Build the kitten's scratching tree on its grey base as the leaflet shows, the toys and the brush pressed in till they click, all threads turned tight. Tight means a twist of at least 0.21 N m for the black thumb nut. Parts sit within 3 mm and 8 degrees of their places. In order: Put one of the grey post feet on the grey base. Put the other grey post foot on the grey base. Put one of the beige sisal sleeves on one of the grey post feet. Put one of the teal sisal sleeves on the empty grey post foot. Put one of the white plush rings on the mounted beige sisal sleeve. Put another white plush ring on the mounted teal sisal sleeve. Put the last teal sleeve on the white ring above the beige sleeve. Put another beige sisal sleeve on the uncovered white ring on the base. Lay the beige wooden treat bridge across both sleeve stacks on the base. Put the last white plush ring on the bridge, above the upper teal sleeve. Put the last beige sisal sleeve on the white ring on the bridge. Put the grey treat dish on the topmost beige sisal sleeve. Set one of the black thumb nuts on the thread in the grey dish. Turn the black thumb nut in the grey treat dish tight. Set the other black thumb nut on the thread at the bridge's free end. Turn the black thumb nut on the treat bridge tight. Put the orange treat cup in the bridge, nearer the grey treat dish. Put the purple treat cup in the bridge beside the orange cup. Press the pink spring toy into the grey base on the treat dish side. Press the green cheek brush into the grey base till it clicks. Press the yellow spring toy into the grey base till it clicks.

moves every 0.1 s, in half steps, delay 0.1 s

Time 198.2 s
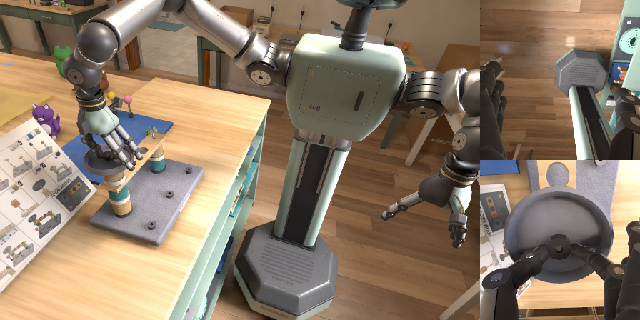C539 R421630408500600500594500466021t500479645i523581644m500518646r477584643e457541474 L616632362500600501405500532126t500576645i523426647m500426647r477426647e685543386

R507498514502610498500e499500494
R510498512502606498500e501498494
R510498512502608498500e499502494
R512498511502606500500e501502494
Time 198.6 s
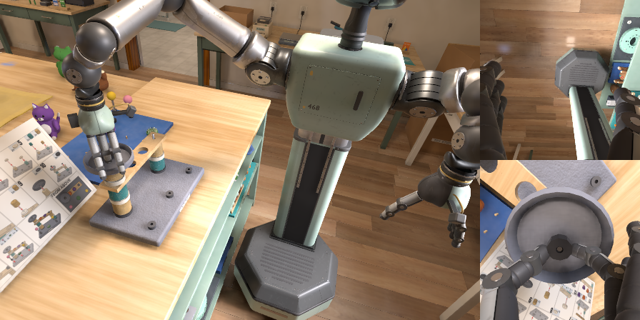C539 R421630409500600501542500409022t500480644i523581644m500519646r477584643e457541474 L616632363501600501405500532126t500576645i523426647m500426647r477426647e685542386

R513498507502610500500e499504496
R513498505502608498500e499502494
R511498504500606498500e499502494
R512498502500606500500e502498492
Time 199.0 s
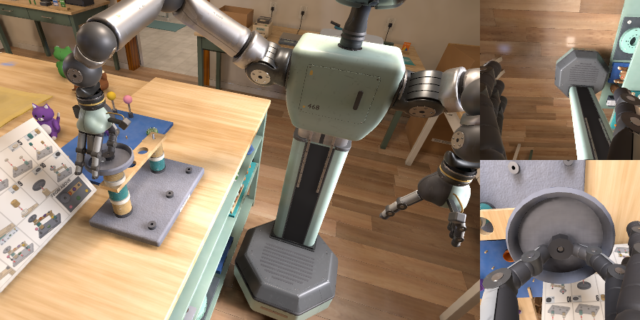C539 R421630410500600501465501407021t500481644i523581644m500520646r477584643e457541475 L616632363500600501405500532126t500576645i523426647m500426647r477426647e685542386

R512496501500606500500e499502494
R511496498500606500500e495510495
R509498498500600500500
R507498497500564500500
